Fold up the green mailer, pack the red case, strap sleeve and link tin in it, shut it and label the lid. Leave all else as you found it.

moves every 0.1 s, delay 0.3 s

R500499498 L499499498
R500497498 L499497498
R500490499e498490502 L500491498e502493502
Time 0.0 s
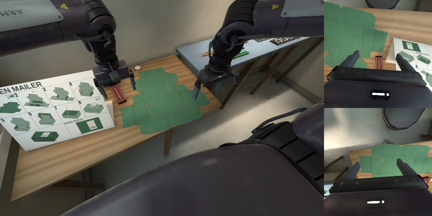C556 R550598338500600500409500459110e605507292 L457594335500600500409500459110e419512271

R499482499e498481503 L500483498e502484502
R499476498e498477502 L500477498e502478501
R500473497e498477500 L499473498e503478501
R500475498e498478501 L499475498e503480501
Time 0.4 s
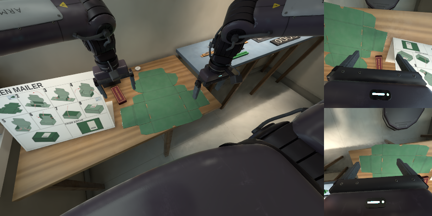C556 R550598338500600500409500459110e604507291 L457594335500600500409500459110e419512271

R500479499e498479502 L500479499e503481502
R500480499e498479503 L500481499e502481502
R500478499e498478502 L499479499e502480502
R499480499e498478503 L499480498e502481502
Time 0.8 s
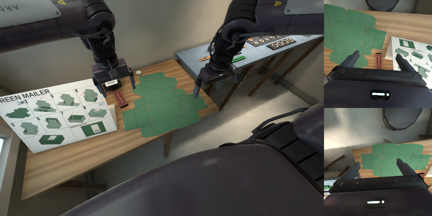C556 R550597338500600500409500459110e605507291 L457592335500600500409500459110e420512271

R499486498e498481504 L499486498e501484502
L500494498
hold
hold
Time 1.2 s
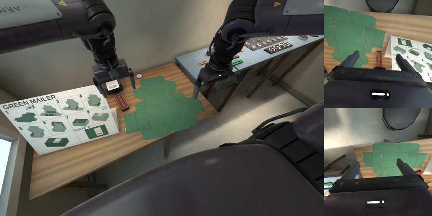C556 R549598338500600500409500459110e604507292 L456593335500600500409500459110e419512271

hold
hold
B500499500
B501493498
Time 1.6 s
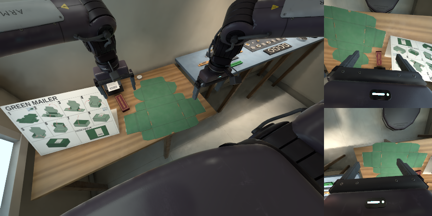C556 R550598338500600500409500459110e604507292 L457594335500600500409500459110e419512271

B503483495
B504472491
B505463488
L505500501 B506456486
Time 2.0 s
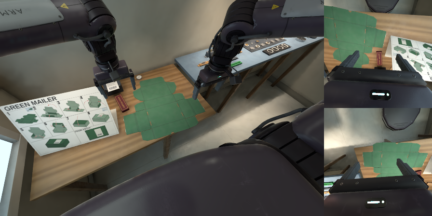C556 R550598338500600500409500459110e606507293 L457594336500600500409500459110e421512272

B507451485
B507449484
B507451484
B507455486
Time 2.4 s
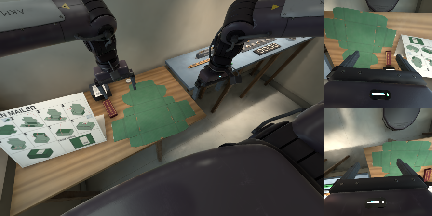C556 R550598338500600500409500459110e605507292 L457594335500600500409500459110e420512271

B506461488
B504469490
B503479493
B501490497
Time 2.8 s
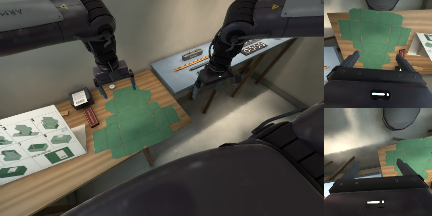C556 R549598337500600500409500459110e603507291 L456594335500600500409500459110e418512270

hold
hold
hold
hold
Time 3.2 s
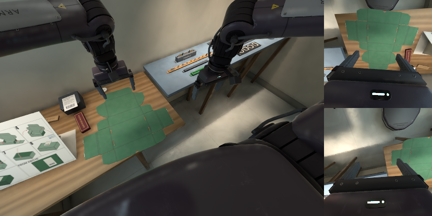C556 R549598337500600500409500459110e603507291 L456594334500600500409500459110e417512270

hold
hold
hold
hold
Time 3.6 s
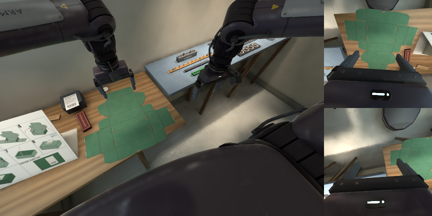C556 R550598338500600500409500459110e605507292 L457594335500600500409500459110e420512271

hold
hold
hold
R502501499500501501500
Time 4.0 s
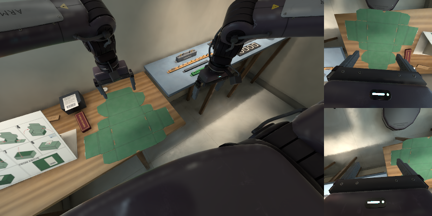C556 R549598338500600500409500459110e605507292 L456594335500600500409500459110e419512271

R503502499
R504503498501501502500
R504505498501502503500
R504507497500503504500
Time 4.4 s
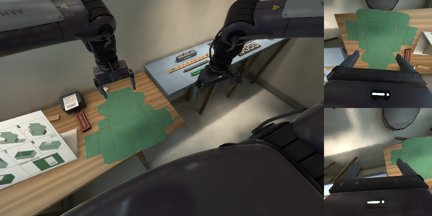C556 R550599338499600500409499460110e605508291 L457594335500600500409500459110e419512271

R503510497500503505500
R501513496500502506500
R498516494500501507500
R493518492500501507500e513530498
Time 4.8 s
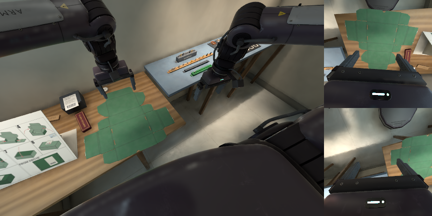C556 R552603338493600500407493463110e611515289 L457594335500600500409500459110e419512271

R488519491499500508500e511536501
R482521489499498508500e508539504
R474522488499496509500e506541506
R467522486499494509500e501545511
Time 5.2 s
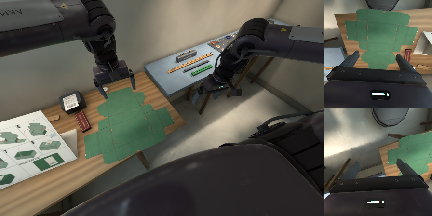C556 R549611335481598499408482464110e616527287 L456594335500600500409500459110e419512271

R460520484500491509500e496545515
R453517481500489508500e491542519
R449515478501487508500e484542522
R444511477502484507500e477537528
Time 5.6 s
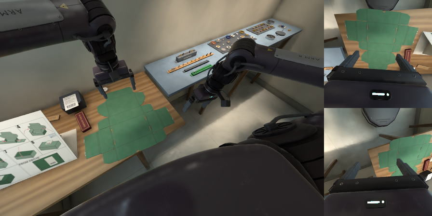C556 R535620330468595496415470456110e617544291 L456594335500600500409500459110e419512271

R444509472503481505500e472532531
R446504473506480504500e468524532
R450503470506479503500e465517532
R455502469508477502500e460508533
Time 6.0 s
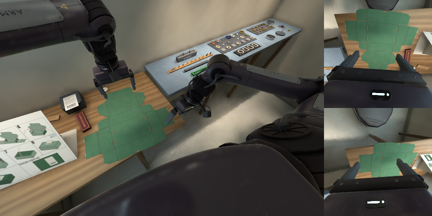C556 R511626320461591489432463437110e607560303 L456594335500600500409500459110e419512271

R461502470510476500500e458502532
R468502472512477498500e456495531
R475503475513477497500e456488528
R483504480514477496500e457485523
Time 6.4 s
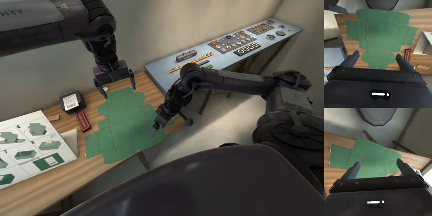C556 R492628307463592487459471414110e590565317 L457594335500600500409500459110e420512271

R489505485515478495500e458482519
R495506490515480494500e459478515
R499506496516482494500e463473512
R502505501516483494500e465473507
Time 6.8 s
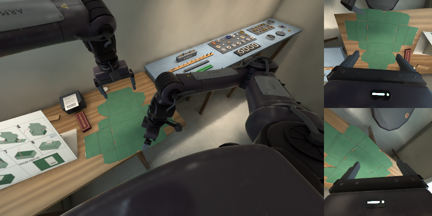C556 R484630299472596496491493401110e571558327 L457594335500600500409500459110e420512271

R504504504515484494500e470474505
R506503507514486494500e473475503
R507502510513489494500e476478501
R506501511511491494500e479480499
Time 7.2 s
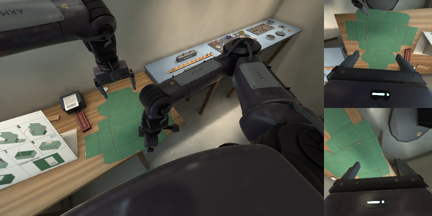C556 R484632299479597512518516403110e556547331 L457594335500600500409500459110e420512271

R505501509509492495500e483483498
R505500507507494496500e488489498
R504498506506496497500e493492499
R503499504504497499500e497495499
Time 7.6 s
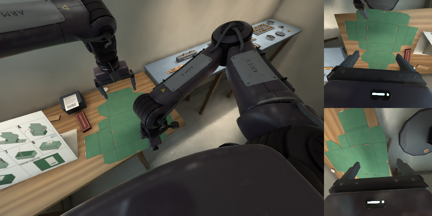C556 R487633304485595526534530411110e547538331 L457594335500600500409500459110e420512271

hold
R500499499500500500500
hold
hold
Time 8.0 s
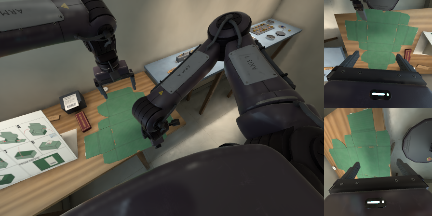C556 R488633306485594531539535415110e544535330 L457594335500600500409500459110e420512271

hold
hold
R500499498
R500499497
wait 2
R500507499500500500460e496499500 L499520502503514499482e497505502
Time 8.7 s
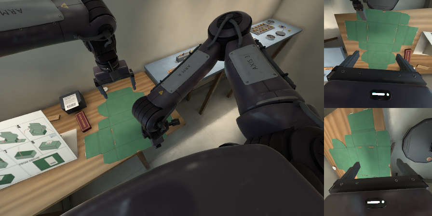C556 R488633306486594531539534414110e544535330 L457594335500600500409500459110e420512271

R500514499500500500460 L499541505505529498500e492512503
R499516499500500500460 L498549506506534498500e491518504
R500516499 L498548507506534497500e492521505
R500516498 L499547506506534497500e493521505
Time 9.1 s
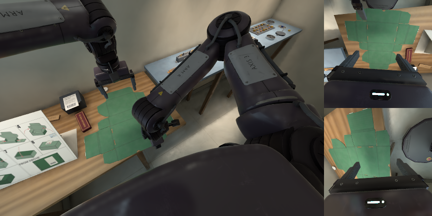C556 R488636306486594531539534414110e542536331 L457600336501600502404501473110e418515272

R500516498500500500460 L499547506507534498500e496521506
R501517498500500499464 L500547505507534498500e498523507
R501516499 L500547505507534497500
R500516499 L499544506506534497500e499532507
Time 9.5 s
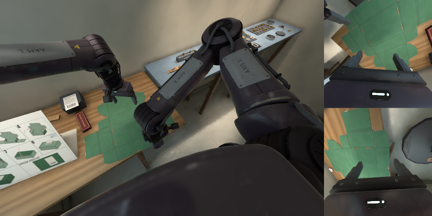C556 R488643306486594531539534414079e541541331 L456621339508599508403506525092e415523273

R500516499 L499542506506534498500e498540506
R500516499 L500541505507534498500e498542504
R500515498 L499539504506532498500e504537505
R500509498 L499528502504520498500e506526504
